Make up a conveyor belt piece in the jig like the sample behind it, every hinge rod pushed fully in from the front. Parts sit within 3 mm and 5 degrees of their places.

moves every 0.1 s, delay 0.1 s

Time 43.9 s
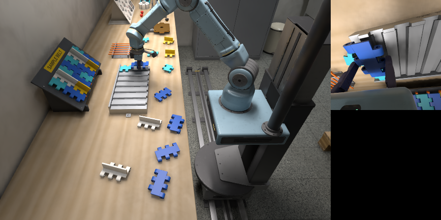C543 R458671515500600500502500400065e520570494

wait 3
R500501500499500500500
R499502500
R499504501499499499500
R499505500
R499505500
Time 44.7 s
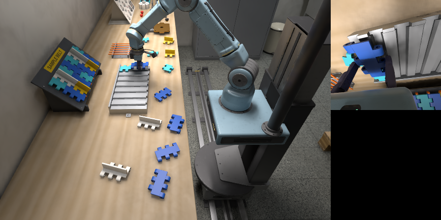C543 R458672515501600499503499400065e519572495

R500505500
R500505500
R500505500
R500505500
R500505500
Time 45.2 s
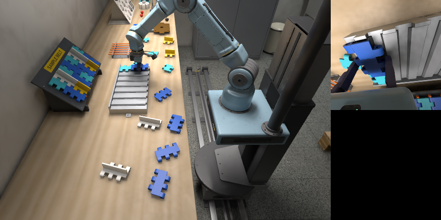C543 R458675515501600499503499400065e518573495

R500504500
hold
hold
hold
R500500500500500500510
hold
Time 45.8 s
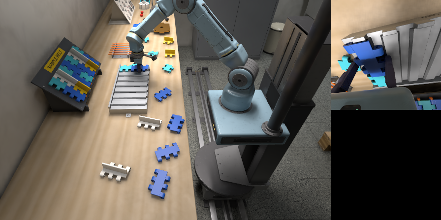C543 R458676515501600499502499400065e518573495

hold
hold
R500499500
R500497499
R501491496
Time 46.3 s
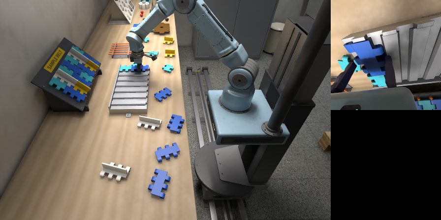C543 R458676515501600499502499400072e518573495

R502481492
R504478478500502500500
R508484457500503500500
R511491443500504500500
R513497439500505500500
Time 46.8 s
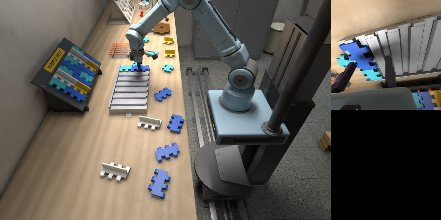C543 R461667498501600499498499400072e523564485

R512500439500506500500
R512500439500506500500
R512500438500506500500
R512500440500506500500
R512500439500507500500
